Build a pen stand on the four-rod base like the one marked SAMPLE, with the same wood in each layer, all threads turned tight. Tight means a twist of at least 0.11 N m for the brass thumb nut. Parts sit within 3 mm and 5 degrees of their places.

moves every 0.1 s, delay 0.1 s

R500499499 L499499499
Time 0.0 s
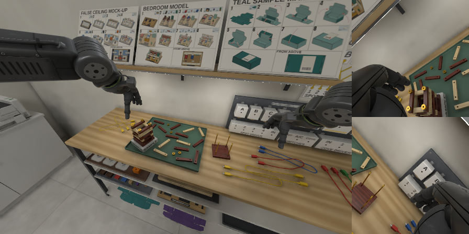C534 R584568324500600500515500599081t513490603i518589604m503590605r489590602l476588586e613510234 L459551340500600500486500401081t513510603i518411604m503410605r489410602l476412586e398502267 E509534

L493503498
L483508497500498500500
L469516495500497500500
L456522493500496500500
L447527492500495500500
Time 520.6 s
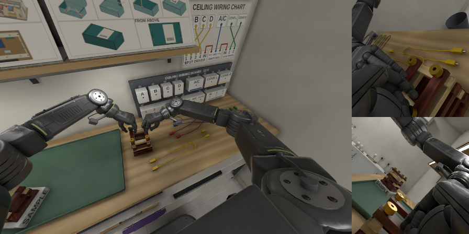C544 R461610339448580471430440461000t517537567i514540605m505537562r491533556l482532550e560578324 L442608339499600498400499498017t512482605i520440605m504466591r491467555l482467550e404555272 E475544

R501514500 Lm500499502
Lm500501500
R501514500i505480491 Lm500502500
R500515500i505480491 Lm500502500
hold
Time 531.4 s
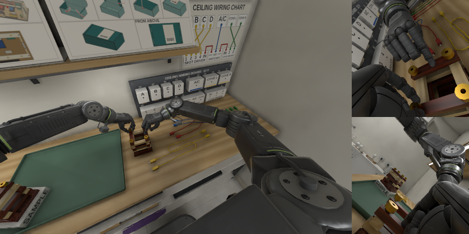C544 R461610339447580471430440461000t517537567i514542605m505537562r491533556l482532550e560579324 L441608341500600500424500435005t516471604i520450605m502456604r492464547l482465543e392547262 E475544

hold
Lt493468482i498522490m500513492
hold
hold
L501500500500500500500t491468481i496521490m499512492
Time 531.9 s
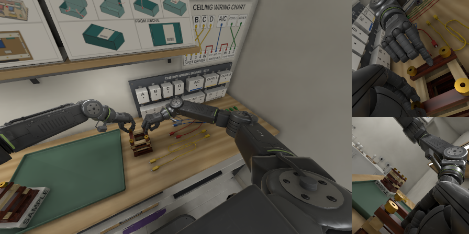C544 R461610339447580471430440461000t517537567i514542605m505537562r491533556l482532550e560579324 L441608341500600500421500439006t518471604i520450605m505455605r492464547l482465543e393549262 E475544

hold
Ri507472483 Li495520491
Lt492468482i495519492m500514492
Li494517492m500515491
hold
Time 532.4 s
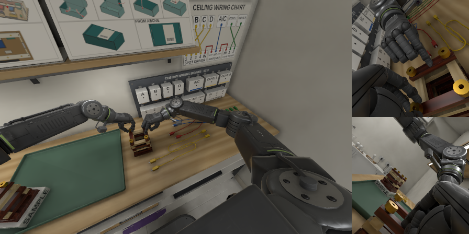C544 R461610339447580471430440461000t517537567i514542605m505537562r491533556l482532550e560579324 L441608341500600501421500438007t512471604i519450605m503453605r492464547l482465543e393549263 E475544

Lt496468483i500522489m501517490
Lt499471485m501516490
Lt497486495i501509497m501507497
Lt499500500i498499500m499500500
Lt499501499i497498500m499498500
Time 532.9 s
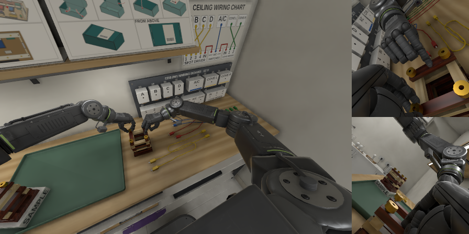C544 R461610339447580471430440461000t517537567i514542605m505537562r491533556l482532550e560579324 L441608341500600501421500439008t512473604i518450605m504453605r492464547l482465543e393549263 E475544

R501515500 Lt499501499i498497500m499498500
L500501502t499501499i498498500m500497500
Lt499503500i498497500m499496500
Lt500508501i500491500m500489500r500500503l500500502
Lt500508501i503492500m501490500r500501503l500501503
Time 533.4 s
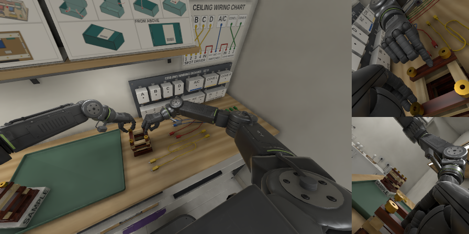C544 R461610339447580471430440461000t517537567i514542605m505537562r491533556l482532550e560579324 L441608341500600501421500439017t512476604i515445606m502449605r492464547l482465543e393549263 E475544

Lt501505501i503496500m502493500r500502506l501502505
Lt501501500i503500500m502497500r500501504l500501503
Li502501500r500500503l500500503
Li502501500m501500500r500500502l500500501
Ll501501502
Lr500500502l500500501
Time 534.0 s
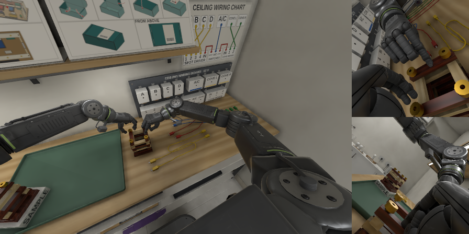C544 R461610339447580471430440461000t517537567i514542605m505537562r491533556l482532550e560579324 L441608341500600501421500439029t513482604i520440606m505440605r492466554l482467549e393549263 E475544

Ll500500501
Lr500500501l500500501
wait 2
L501491501499501500500
L502483499
L506480489499503500500
L509483477499506500500
L513489467499509500500e487489484
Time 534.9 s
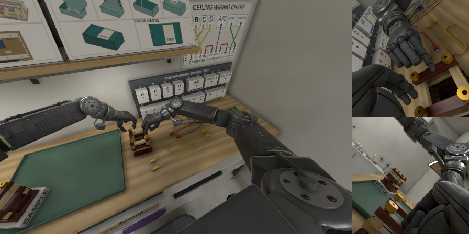C544 R461610339447580471430440461000t517537567i514542605m505537562r491533556l482532550e560579324 L441604340500600500420500440029t513482604i520440606m505440605r492466555l482467550e392547262 E475544

L514496462499510500500e487492484
L513504466499509500500
L511511474499507499500
L506516484
L503518492499503500500
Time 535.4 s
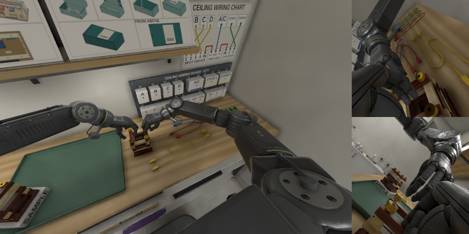C544 R461610339447580471430440461000t517537567i514542605m505537562r491533556l482532550e560579324 L446602327500600500414500449029t513482604i520440606m505440605r492466555l482467550e387545256 E475544

L501513498499501500500
hold
L501503501
hold
hold
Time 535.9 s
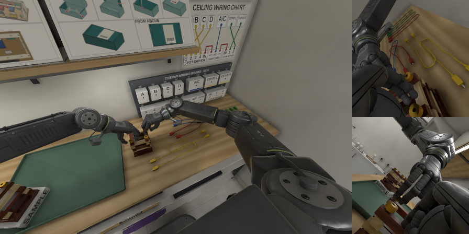C544 R461610339447580471430440461000t517537567i514542605m505537562r491533556l482532550e560579324 L447607325500600499413500451029t513482604i520440606m505440605r492466555l482467550e387547256 E475544

L496501506
L491501510
L485501506
L483501498
L489500489
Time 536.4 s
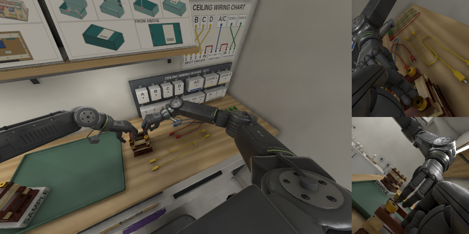C544 R461610339447580471430440461000t517537567i514542605m505537562r491533556l482532550e560579324 L444607326500600499413500451029t513482604i520440606m505440605r492466555l482467550e387548256 E475544

L499501484e492494488
L506501481i500507499
L510501480i500511498
L514501485i499510498
L516501494i500503499m501509498
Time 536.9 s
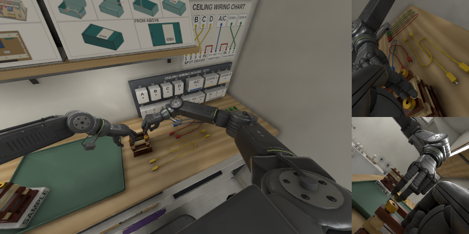C544 R461610339447580471430440461000t517537567i514543605m505537562r491533556l482532550e560579323 L444607320500600499413500451033t513482604i520441605m504432607r492466555l482467550e384546251 E475544

L514501510i500499501m501510498
L509501522500500500500i500497501m501503499
L498501526m501500500
L487500522i500499500m500498500
L480501510
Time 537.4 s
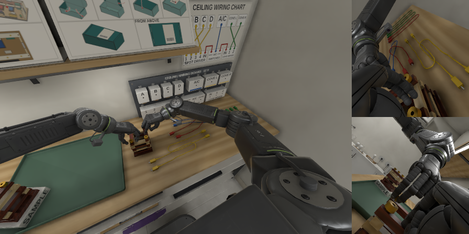C544 R461610339447580471430440461000t517537567i514542605m505537562r491533556l482532550e560579324 L447607325500600499413499451029t513482604i520440605m506441605r492466555l482467550e387547256 E475544

L480500498e492501489
L488501488e490497486
L499501483e492493488
L506501480i500507499e493493489
L510501481i500510499
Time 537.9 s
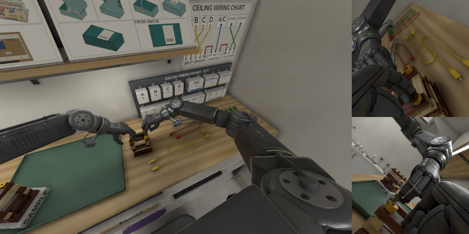C544 R461610339447580471430440461000t517537567i514543605m505537562r491533556l482532550e560579324 L443607323500600500413500451034t513482604i520432606m505438605r492466555l482467550e385548253 E475544

L514502485i499510499
L516501494i500504500m501510499
L514501510i500499500m500509499
L509501522m500503499
L498501526m500499500
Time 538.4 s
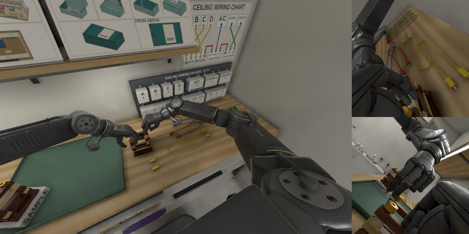C544 R461610339447580471430440461000t517537567i514542605m505537562r491533556l482532550e560579324 L448607321500600499413500451028t513482604i520442605m505442605r492466555l482467550e385546253 E475544

L487501522
L480501509
R501514500 L480501497
L488500488
L498500484i500502500e492493488
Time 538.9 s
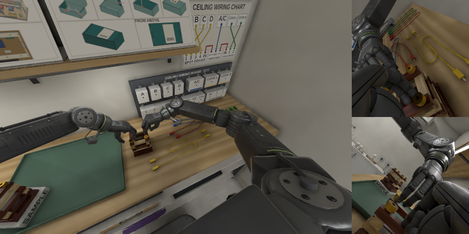C544 R461610339447580471430440461000t517537567i514542605m505537562r491533556l482532550e560579324 L443607326500600499413500451031t513482604i520436606m505440605r492466555l482467550e386548255 E475544

L505501481i500507499
L510501481i500511499
L515502485i499511499
L516501493i499505500m501510498
L511501509i500499500m501510498
